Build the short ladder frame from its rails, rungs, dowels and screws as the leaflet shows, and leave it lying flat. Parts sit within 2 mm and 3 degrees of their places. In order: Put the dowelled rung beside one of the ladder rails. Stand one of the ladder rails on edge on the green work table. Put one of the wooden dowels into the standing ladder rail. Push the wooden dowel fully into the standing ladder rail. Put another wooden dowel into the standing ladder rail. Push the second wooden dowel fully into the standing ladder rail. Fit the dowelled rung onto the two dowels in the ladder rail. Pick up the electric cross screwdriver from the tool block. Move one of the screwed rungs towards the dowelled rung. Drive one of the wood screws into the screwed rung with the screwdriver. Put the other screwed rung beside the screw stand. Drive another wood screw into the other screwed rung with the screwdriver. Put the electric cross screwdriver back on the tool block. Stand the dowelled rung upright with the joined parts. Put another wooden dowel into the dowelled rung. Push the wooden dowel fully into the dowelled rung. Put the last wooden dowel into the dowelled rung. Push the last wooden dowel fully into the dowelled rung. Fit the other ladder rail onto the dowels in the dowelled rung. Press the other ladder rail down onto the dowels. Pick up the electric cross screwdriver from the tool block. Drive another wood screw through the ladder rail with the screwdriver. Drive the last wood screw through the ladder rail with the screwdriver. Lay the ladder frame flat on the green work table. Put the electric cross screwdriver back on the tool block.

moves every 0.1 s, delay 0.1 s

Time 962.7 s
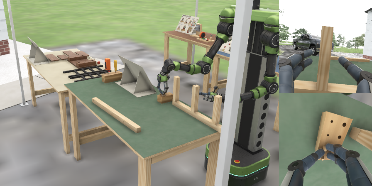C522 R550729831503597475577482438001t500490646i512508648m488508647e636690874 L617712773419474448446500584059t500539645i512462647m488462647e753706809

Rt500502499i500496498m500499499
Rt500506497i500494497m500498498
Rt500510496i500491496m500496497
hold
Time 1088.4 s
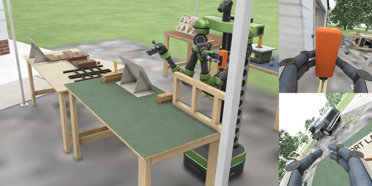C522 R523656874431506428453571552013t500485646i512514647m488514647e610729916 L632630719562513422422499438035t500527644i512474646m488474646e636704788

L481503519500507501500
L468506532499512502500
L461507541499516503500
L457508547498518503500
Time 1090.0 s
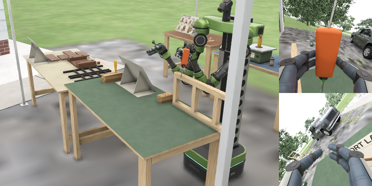C522 R523656875431507428453571552013t500485646i512514647m488514647e610729916 L579643780497507400401485501035t500526644i512474646m488474646e642716830

L471522555496516501500
L473525554497516500500
L474528554497517500500
L476533552498517499500
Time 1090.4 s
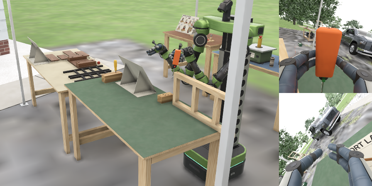C522 R523656875431507428453571552013t500485646i512514647m488514647e610729916 L567651799478503402403484521035t500527644i512474646m488474646e650719835

L479538549498517498500
L483544545499517495500
L486549540500517494500
L491554534501517492500
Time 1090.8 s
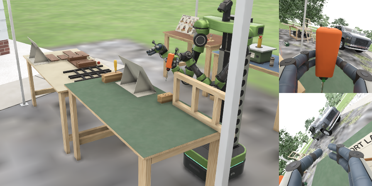C522 R523656875431507428453571552013t500485646i512514647m488514647e610729916 L559665816459502409409488540035t500527644i512474646m488474646e659723836

L495556527502516490500
L500552518502513490500
L503542511503510491500
L504526505502506494500
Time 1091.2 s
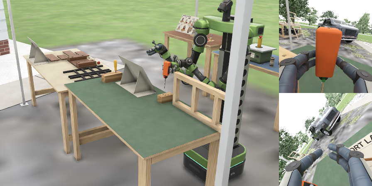C522 R523656875431507428453571552013t500485646i512514647m488514647e610729916 L556684826444509418417497556035t500527644i512474646m488474646e668727833

hold
hold
L501499500
hold
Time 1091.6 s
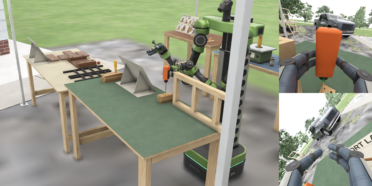C522 R522656875431506428453571552013t500485646i512514647m488514647e610729916 L556689827442513420419499559035t500527644i512474646m488474646e670728832

L501499500
L501504500
L500508500
L500511500
L501509500500500500500
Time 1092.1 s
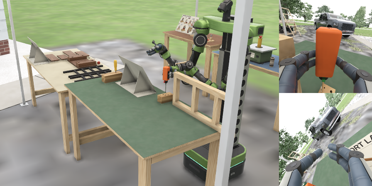C522 R523656875431506428453571552013t500485646i512514647m488514647e610729916 L556691827442513420419500559035t500527644i512474646m488474646e671728831

L501507500
L502506500
L501506500
L502505500
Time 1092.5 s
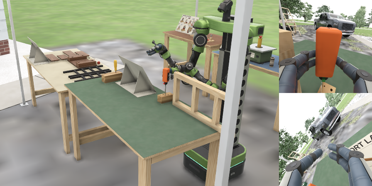C522 R523656875431506428453571552013t500485646i512514647m488514647e610729916 L556694827442513420419500559035t500527644i512474646m488474646e672728831

L501505500t500466485i500531487m500530487
L501504500501500499500
L501504499
hold
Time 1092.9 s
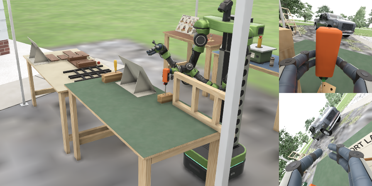C522 R523656875431506428453571552013t500485646i512514647m488514647e610729916 L556694827442513420419500559035t500527645i512474646m488474646e672728831

hold
hold
hold
hold
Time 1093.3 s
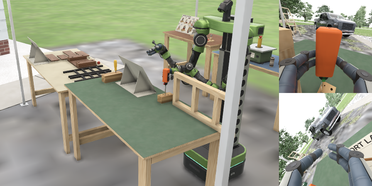C522 R523656875431506428453571552013t500485646i512514647m488514647e610729916 L556694827442513420419499559035t500527645i512474646m488474646e672729831

hold
L501499500
L501495500
L501491500
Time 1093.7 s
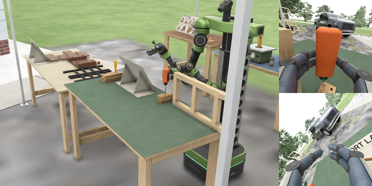C522 R523656875431506428453571552013t500485646i512514647m488514647e610729916 L556694827442514420419500559035t500527645i512474646m488474646e672728831

L501486500
L502481500
L502476500
L502472500
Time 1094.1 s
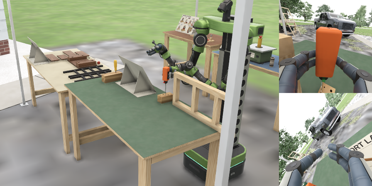C522 R523656875431506428453571552013t500485646i512514647m488514647e610729916 L556689827442514420419500559035t500527645i512474646m488474646e669728832

L502470499
L501470499
L502473500
L502481500
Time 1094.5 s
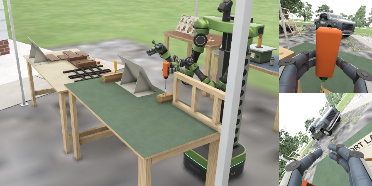C522 R523656875431506428453571552013t500485646i512514647m488514647e610729916 L556679827442514420419500559035t500527645i512474646m488474646e664726834

hold
hold
hold
hold
L503488497499499502500
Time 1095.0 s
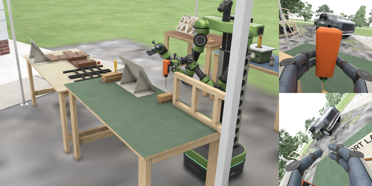C522 R523656875431506428453571552013t500485646i512514647m488514647e610729916 L556677827442514420419500559035t500527645i512474646m488474646e663725835

L504476494499498503500
L507460491498496505500
L509450488498494506500
L512443487497493507500
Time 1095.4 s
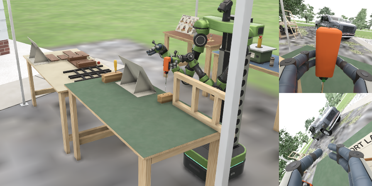C522 R523656875431506428453571552013t500485646i512514647m488514647e610729916 L558666824444510417417497556035t500527645i512474646m488474646e658723837

L514441486497493507500
L516441486497492507500
L517440485497491506500
L519441486496490505500t500466486m500531486
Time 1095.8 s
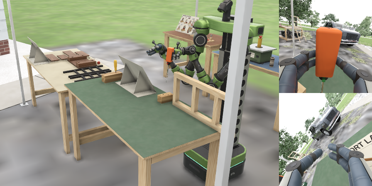C522 R523656875431506428453571552013t500485646i512514647m488514647e610729916 L562646819452503412413492548035t500527644i512474646m488474646e649717841

L520441487497490504500
L522442488497488503500
L522443489498486501500
L521454492501482496500
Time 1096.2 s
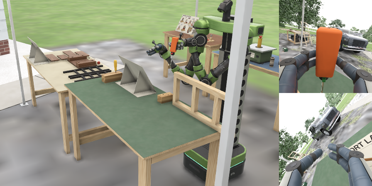C522 R523656875431506428453571552013t500485646i512514647m488514647e610729916 L569626815464498407407491536035t500527645i512475646m488475646e637707847

L519468495505480492500
L514491498509481490500
L509509499510485492500
L505514499508491495500
